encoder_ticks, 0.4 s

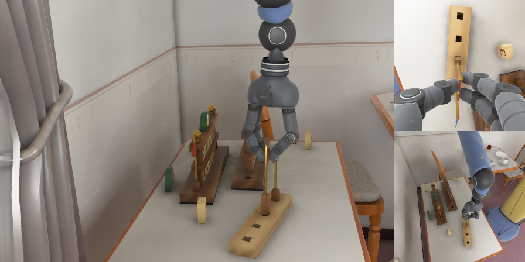R joints 93 30 -117 106 -66 -9 -163, 711 -135 173, 6 -3 -100, 84 -54 7, 0, tips 0 -10 176, 15 9 178, -15 9 178. Torso joints 858. Base. Camera 978 854 541, -10 -95 -29, -99 12 -5
3103,2389,715,3255,1302,1948,198,0,0,-10,176,15,9,178,-15,9,178,858,0,0,2048

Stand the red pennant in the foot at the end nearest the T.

3125,2416,750,3271,1245,1981,405,0,0,8,167,15,-4,172,-15,-4,172,859,0,0,2048
